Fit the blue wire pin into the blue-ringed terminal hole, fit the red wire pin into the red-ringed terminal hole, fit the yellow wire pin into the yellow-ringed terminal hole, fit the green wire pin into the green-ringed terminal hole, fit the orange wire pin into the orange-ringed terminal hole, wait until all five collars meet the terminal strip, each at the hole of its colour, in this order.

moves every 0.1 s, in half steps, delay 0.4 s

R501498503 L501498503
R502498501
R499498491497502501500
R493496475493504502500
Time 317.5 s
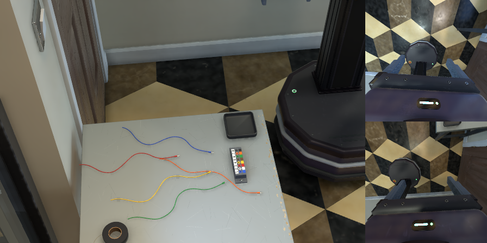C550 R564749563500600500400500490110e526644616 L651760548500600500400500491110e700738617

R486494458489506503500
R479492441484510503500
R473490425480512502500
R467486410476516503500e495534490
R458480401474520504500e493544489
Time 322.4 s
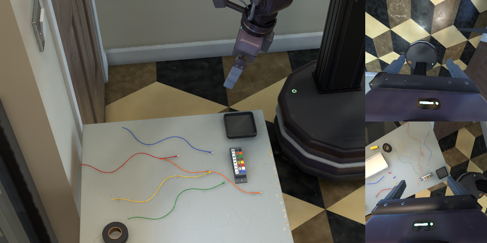C550 R524728479471596508525500597110e562676554 L651765548500600500400500490110e700744617

R505536506e500542500 L501538503e497540495
R504536508e500540500 L501538503e497540495
R505538506e500540500 L501540503e497540497
R503536505e500540500 L501538503e495540496
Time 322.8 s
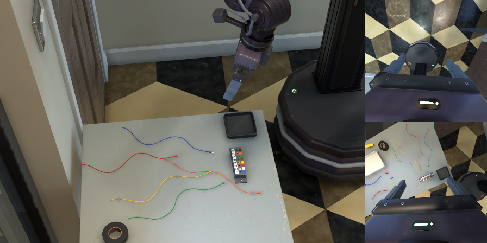C550 R524738479472596508525500597110e562686554 L651775548500600500400500490110e701753618

R505538506e500542500 L501538503e497540497
R504536508e500542500 L501536503e497538495
R503538505e500542500 L501540503e497538497
R503536505e500540500 L501538503e497538497
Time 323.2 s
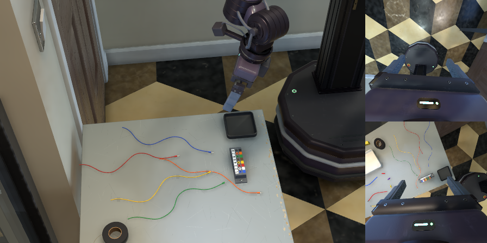C550 R524747479471596508525500597110e562694554 L651784548500600500400500491110e701762618

R505534506e501538498 L501536503e497538495
R505536506e500540500 L502538501e497538495
R503536505e500540500 L504538501e497538497
R503534505e500540500 L501536503e497538497
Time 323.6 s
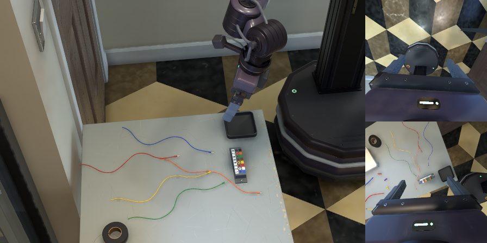C550 R524756479471596508525500597110e562704554 L651793548500600500400500491110e701771618

R503536505e500540500 L501538503e497538497
R505538506e500540500 L501538503e499538497
R504534508e500538500 L501536503e497538495
R503536505e500540500 L502538501e497538495
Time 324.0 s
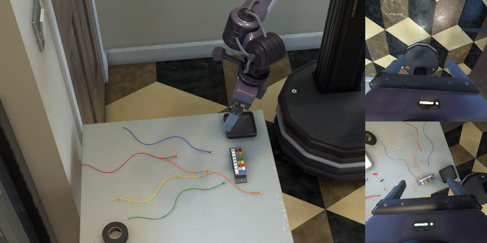C550 R524765479471596508525500597110e562712554 L651802548500600500400500491110e701780618

R503536505e500540500 L502536501e497538497
R503536505e500540500 L501536503e497538497
R503534505e500540500 L501538503e497538497
R503536505e500540500 L501538503e499538497
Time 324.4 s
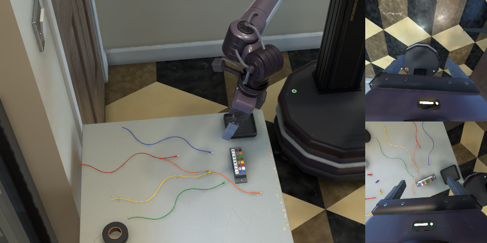C550 R524773479471596508525500597110e562721554 L651810548500600500400500490110e701788617

R505536506e500538500 L501538503e499538497
R505530506e501536498 L501532503e497538495
R503520505e501532498 L502524501e494538492
R503512505 L502514501e494524494
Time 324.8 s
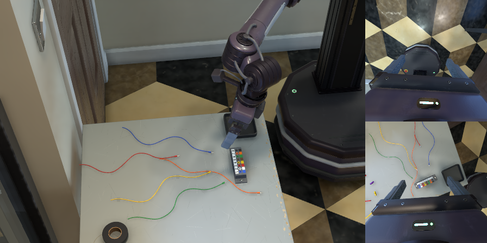C550 R524782479471596508525500597110e562729554 L651819548500600500400500491110e701797617

hold
hold
hold
hold
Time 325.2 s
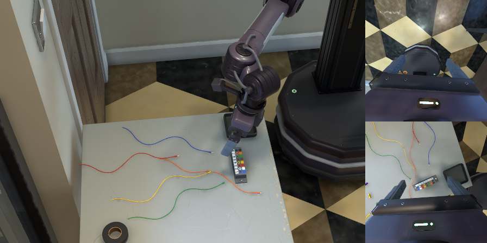C550 R524789479471596508525500597110e562736553 L651826548500600500400500491110e700804617

hold
R486512510501498504460
R469528520501498509460
R454544526502498515460
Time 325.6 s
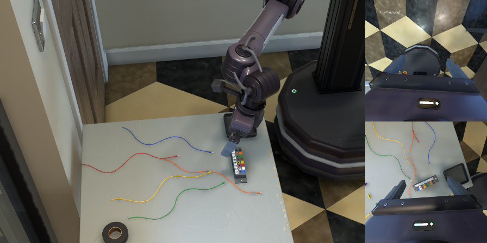C550 R524789479471596508525500597110e562736554 L651826548500600500400500491110e700804617

R447554528503496518500
R454556526505496518460
R466552521505498518460
R479544514502498515460
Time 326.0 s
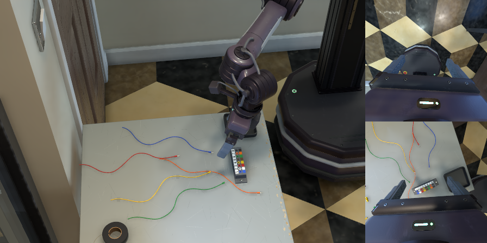C550 R519793481467594508524500597103e559741556 L651826548500600500400500491110e700804617

R489532509501498511461
R496516507
hold
R501498504
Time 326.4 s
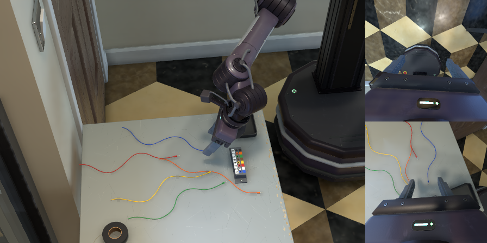C550 R509806486454588511522500598046e556750560 L651826548500600500400500490110e700804617

hold
hold
hold
hold
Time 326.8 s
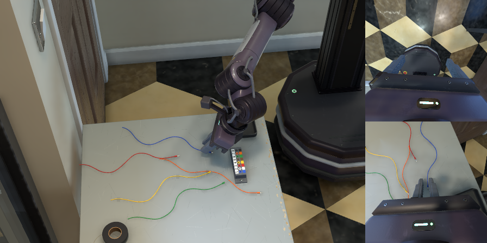C550 R508810486451587511522500598014e556751560 L651826548500600500400500490110e700804617

hold
R506494508
hold
hold
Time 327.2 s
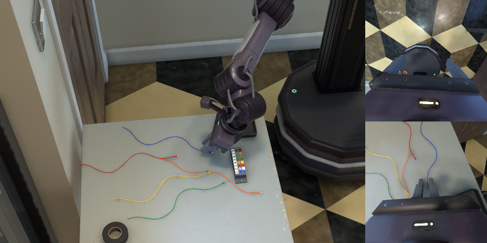C550 R508810486452587511522500598014e556751560 L651826548500600500400500491110e700804617

hold
R501512504
R498526506499500502500
R498528506
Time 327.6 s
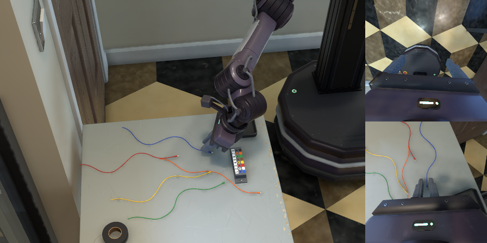C550 R508809487451587511522500598014e556752561 L651826548500600500400500491110e700804617

R501520504
R501510503500500500500
hold
hold
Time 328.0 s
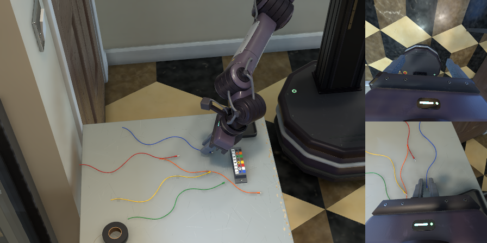C550 R508813487451586511522500598014e556754561 L651826548500600500400500490110e700804617

hold
R501500503
R501492504
R503490505
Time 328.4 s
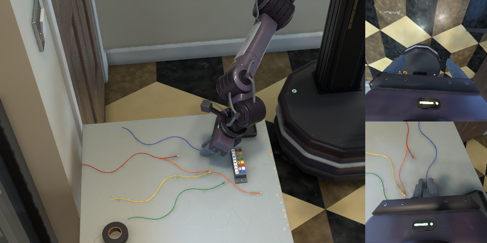C550 R508814487450586511522500598014e556753561 L651826548500600500400500491110e700804617

hold
hold
R503496503
hold
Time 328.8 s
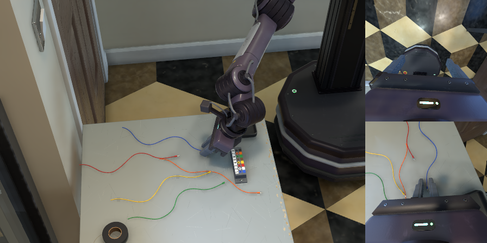C550 R507814487451586511522500598014e556753561 L651826548500600500400500490110e700804617

hold
R510496503
R516496503
R513500504
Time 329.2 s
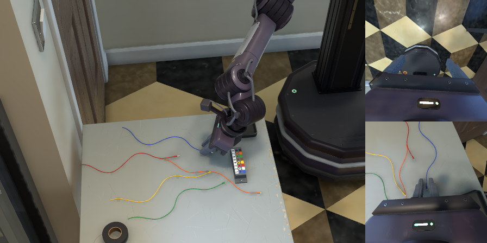C550 R508813487451586511522500598014e556753561 L651826548500600500400500490110e700804617

R507504504
R503504503
hold
hold
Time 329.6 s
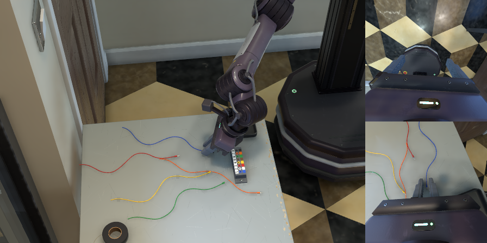C550 R509813487451586511522500598014e556754561 L651826548500600500400500491110e700804617

R503498505500500500497
hold
hold
R503498505500500500497
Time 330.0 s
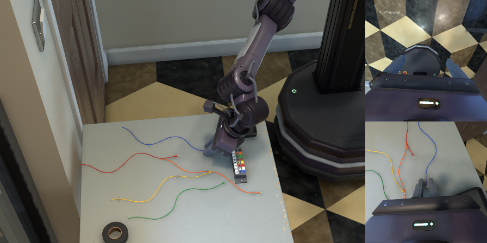C550 R510814487451586511522500598014e557754561 L651826548500600500400500491110e700804617

R503498505500500500497
hold
R503498503500500500497
hold
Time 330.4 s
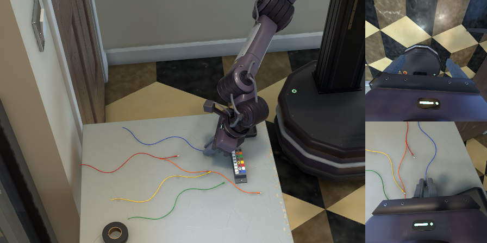C550 R510814487451586511522500598011e556754561 L651826548500600500400500490110e700804617

hold
hold
hold
R503498505500500500506
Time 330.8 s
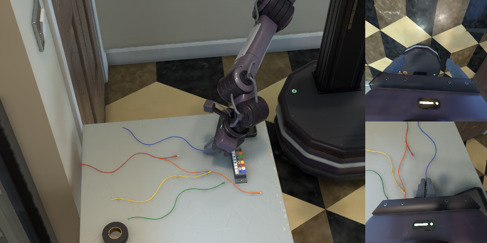C550 R510814487451586511522500598003e557754561 L651826548500600500400500491110e700804617

hold
hold
hold
hold
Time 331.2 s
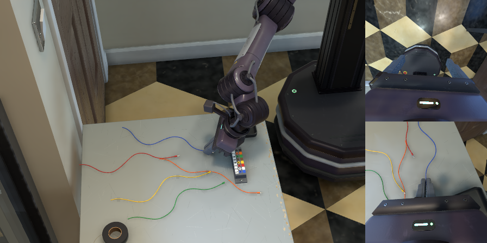C550 R510814487451586511522500598003e557754561 L651826548500600500400500491110e700804617

hold
R504474501500494506500
R505448497500488513500
R513432485500482519500e501492496
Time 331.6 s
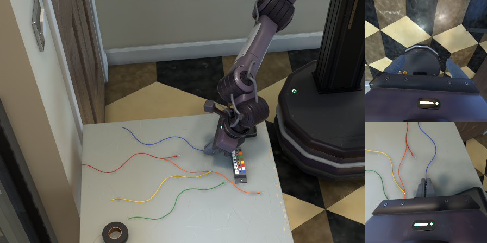C550 R510814487451586511522500598003e557754561 L651826548500600500400500490110e700804617

R523434472501480523500
R537456449503478524500
R544488434501478523500
R538520445501478523500
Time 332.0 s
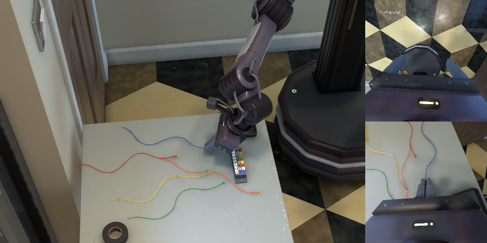C550 R510807486445583508515501599003e556754561 L651826548500600500400500491110e700804617

R525538466500480521500
R515540484498486512500
R509530497
R508514502499498502500
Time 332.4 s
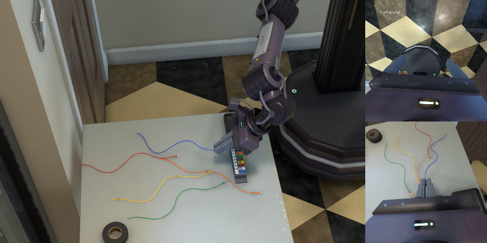C550 R518801473430572499499501600003e561753558 L651826548500600500400500490110e700804617

R505504504
hold
hold
hold
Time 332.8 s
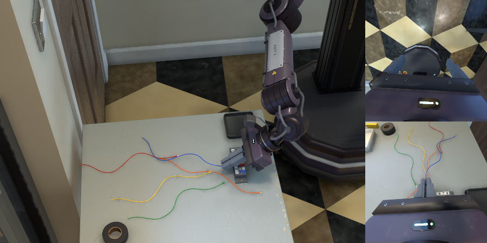C550 R521809470425566493491500600003e561756558 L651826548500600500400500491110e700804617

hold
hold
hold
hold
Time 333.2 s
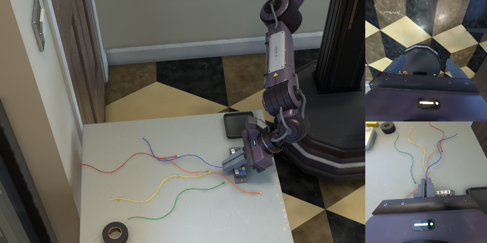C550 R521809470425565493490500600003e562756558 L651826548500600500400500490110e700804617

R507498504
R513500506
R513500506
R511496504
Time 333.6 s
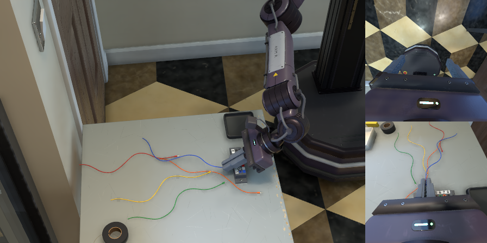C550 R521809470425565493490500600003e562756558 L651826548500600500400500490110e700804617

R511490504
R511488504501500498500
R511490504502500488506
R510494503501500477500e507484490
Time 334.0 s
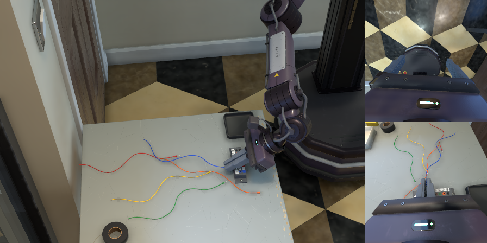C550 R523810470425565493490500600003e562757558 L651826548500600500400500491110e700804617

R507498504502500473500
R505498504503500471500
R503498503503500471500
R505498504502500473500
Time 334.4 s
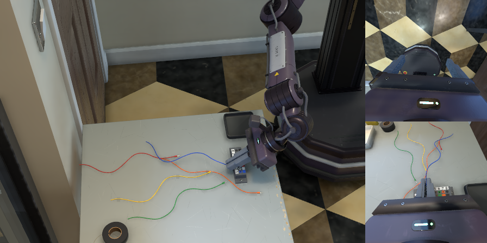C550 R524808470429570493491500600003e562755558 L651826548500600500400500491110e700804617

R509494505
R511490505501498496500
R507490504
R505492504
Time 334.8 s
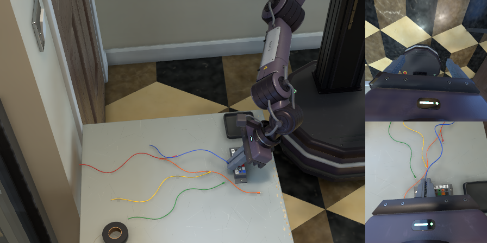C550 R524809470445583495491500600003e563751556 L651826548500600500400500490110e700804617

hold
hold
R499486504
R499476502
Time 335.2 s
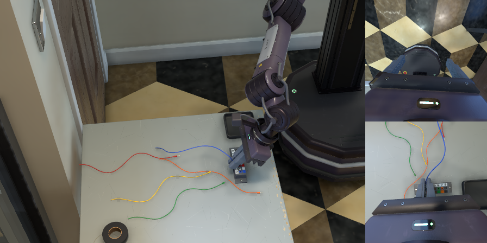C550 R526808470449586495490500599003e563751556 L651826548500600500400500491110e700804617

R504476499500488500500
R512484495500472500500
R515494492500468500500
R518498489500468500500
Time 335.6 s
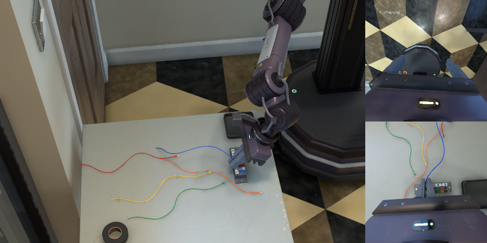C550 R525806470449586495490500599003e563750555 L651826548500600500400500491110e700804617

R518502491501474498500
R514504494501484498500
R507504498500492500500
R504500501
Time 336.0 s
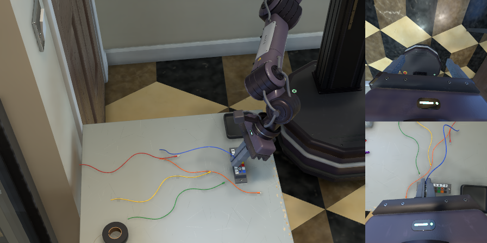C550 R528804468451586485471500596003e559752558 L651826548500600500400500491110e700804617

hold
hold
R503500503498500499504
R504504501
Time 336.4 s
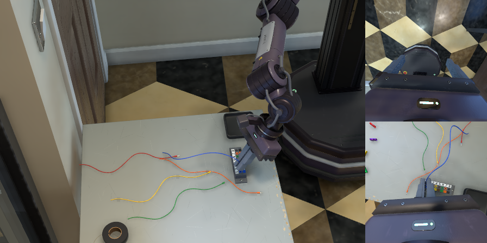C550 R530805466453586480460499592003e559753559 L651826548500600500400500490110e700804617

R501506503
R501504503
R503504503
R503506503
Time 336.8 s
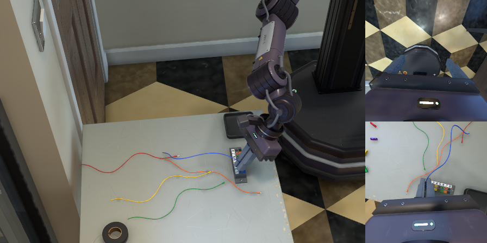C550 R530805466453586479460500592003e559753559 L651826548500600500400500491110e700804617

R503508503
R503508503
hold
hold
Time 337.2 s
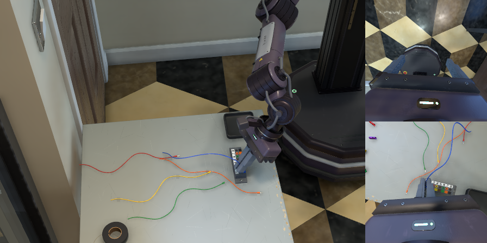C550 R530807466453586479460500592003e559754559 L651826548500600500400500491110e700804617

hold
hold
R503506503
R503510503
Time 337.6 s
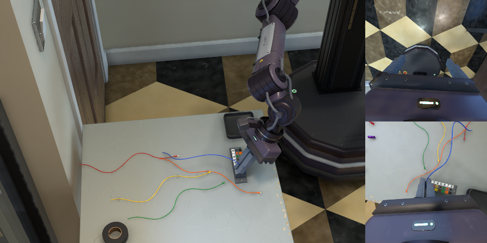C550 R530808466453586479460500592003e559754559 L651826548500600500400500490110e700804617

hold
hold
hold
R501502503
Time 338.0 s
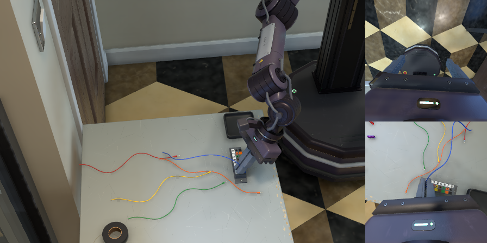C550 R530808466453586479460500592003e559754560 L651826548500600500400500490110e700804617

R501498503
hold
hold
R501496503500500500515
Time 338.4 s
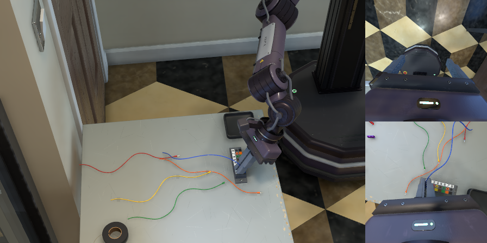C550 R530808466453586479460500592003e559754559 L651826548500600500400500490110e700804617

R501496503500500500509
hold
hold
hold
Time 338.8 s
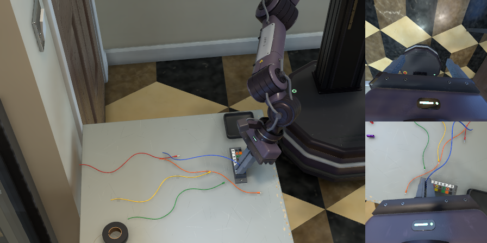C550 R530808466453586480460500592003e559754559 L651826548500600500400500490110e700804617

R503498505
hold
hold
hold
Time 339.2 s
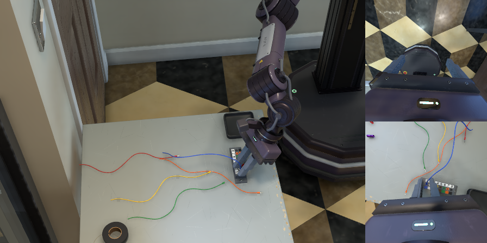C550 R530808466453586480460500592013e559754559 L651826548500600500400500491110e700804617

R501492503
R501472504
R500448508499500502500
R488424513499502502500e496470492
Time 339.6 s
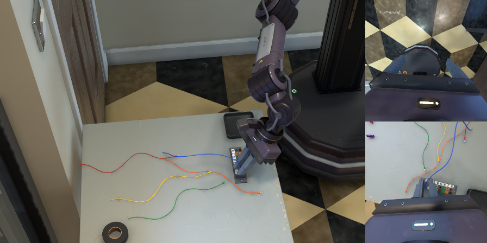C550 R530808466453586480460500592012e559754559 L651826548500600500400500491110e700804617

R472414516499506502500e495460490
R451426524499506504500e487466500
R432448531499506504500
R416470535499506502500
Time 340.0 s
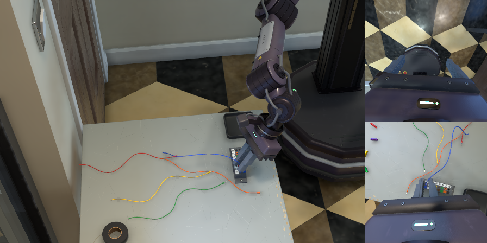C550 R529801467453586479460500592012e558751559 L651826548500600500400500491110e700804617

R409488537499506502500
R411500537499506504500
R413510536499504504500
R423532531499504504500
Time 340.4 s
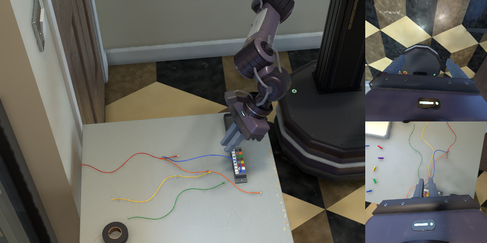C550 R516787472450584481464500593012e552745561 L651826548500600500400500491110e700804617

R439556527499506504500
R461568519499506504500
R475568513497504503500
R487556508
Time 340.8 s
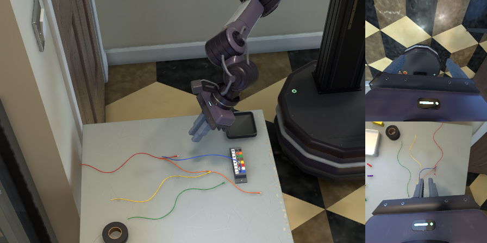C550 R496788479448583483468500595012e545745568 L651826548500600500400500490110e700804617

R494538506499502502500
R499518504
R503506503
hold
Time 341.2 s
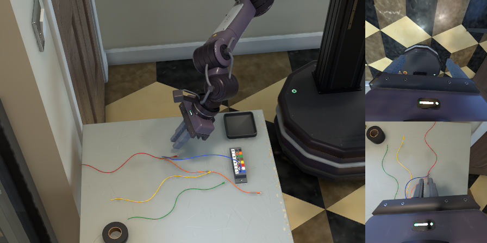C550 R487804482445582484472500596012e543750571 L651826548500600500400500490110e700804617

hold
hold
R501512503500506500503
R501528503500512500500
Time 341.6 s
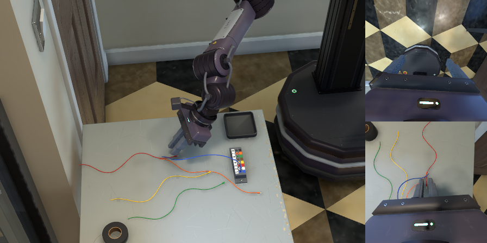C550 R487808482445582484472500596012e544751571 L651826548500600500400500491110e700804617

R501528503500510500500
R501518503
R501506503
hold
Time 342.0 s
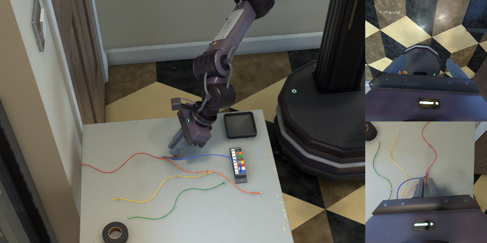C550 R486810483444582486475500597012e546752569 L651826548500600500400500491110e700804617

hold
hold
hold
hold
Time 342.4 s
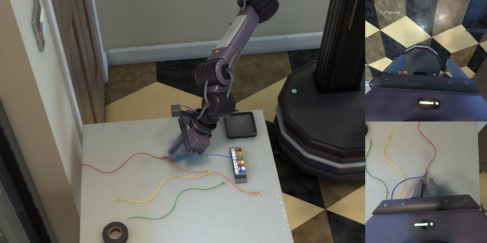C550 R486814482444582488478500598015e547752568 L651826548500600500400500491110e700804617

R505498504498500499497
hold
hold
R505500504
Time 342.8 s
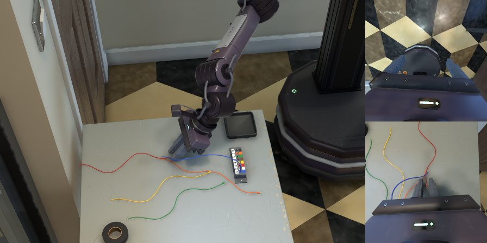C550 R486814482444582488478500598015e547752568 L651826548500600500400500491110e700804617

R505500504500500500497
hold
R503500503500498500497
hold
